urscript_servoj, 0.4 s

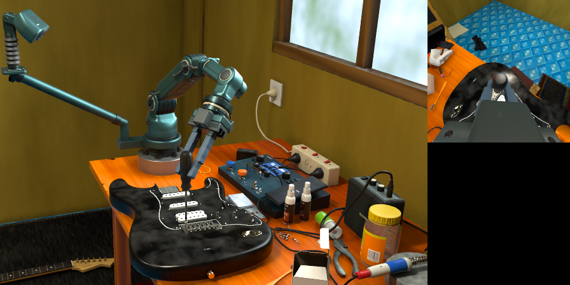R joints -10 46 55 -42 68 82, 457 -95 900, 33 -57 -75, -86 -51 0, 23. Camera 1474 -485 1359, -86 38 -34, 40 92 3
servoj([-0.1764, 0.8102, 0.9657, -0.7318, 1.1839, 1.4395])
rq_move(182)

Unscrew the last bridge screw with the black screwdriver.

servoj([-0.1754, 0.8069, 1.0208, -0.7467, 1.1447, 1.4765])
rq_move(255)
